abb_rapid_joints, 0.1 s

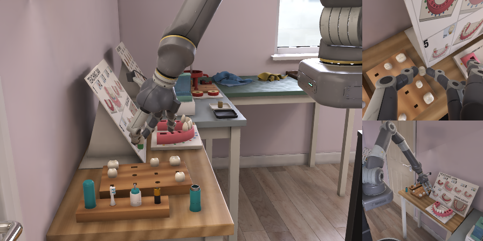R joints -48 41 -37 122 13 6 121, 600 56 107, 40 -24 -88, -43 -90 4, 17, tips 0 -22 175, 30 110 168, 0 18 178, -30 110 168. Torso joints 863. Base. Camera 410 1018 435, 8 -96 -28, -100 -8 -2
MoveAbsJ [-47.8,41.0,-36.7,122.0,13.0,6.2,121.1], vmax, fine, tool0;
g_MoveTo 17.2;
Set_thumb [0.0,-22.3,175.5];
Set_index [30.3,110.5,168.2];
Set_middle [0.0,18.2,177.7];
Set_ring [-30.3,110.1,168.2];
Set_torso [862.8];
Set_base [0.0,0.0,0.0];

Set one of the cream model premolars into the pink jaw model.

MoveAbsJ [-51.4,42.2,-42.7,121.9,15.1,11.5,124.3], vmax, fine, tool0;
g_MoveTo 2.0;
Set_thumb [0.0,-17.8,174.4];
Set_index [30.3,109.0,168.7];
Set_middle [0.0,12.2,175.7];
Set_ring [-30.3,107.1,169.7];
Set_base [0.2,0.0,0.0];
